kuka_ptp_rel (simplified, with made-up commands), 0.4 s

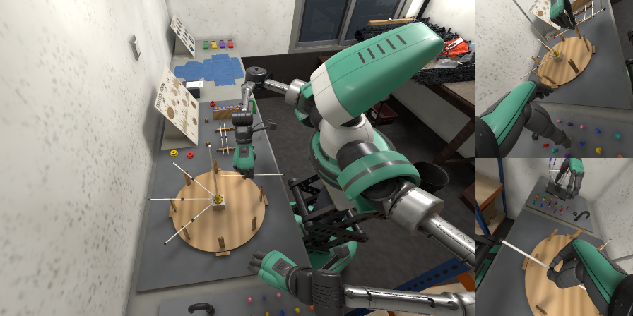R joints 105 48 -86 124 102 -63 4, 376 -14 159, -18 -5 -98, 27 96 -10, 0, tips 15 38 124, 16 56 125, 7 46 63, -10 42 56, -22 42 51. L joints 66 113 -52 124 130 -59 -49, 379 349 177, 0 1 -100, -57 82 1, 96, tips 15 12 123, 21 -106 124, 4 -106 125, -12 -107 122, -28 -104 102. Torso joints 171. Base. Camera 494 516 826, -8 -68 -73, -99 14 -2

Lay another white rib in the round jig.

R: PTP_REL {A1 0.55, A2 -16.52, A3 -5.13, A4 -5.33, A5 -25.70, A6 4.72, A7 43.49}
L: PTP_REL {A1 -0.06, A2 -0.13, A3 0.08, A4 -0.06, A5 -0.09, A6 -0.03, A7 0.10}
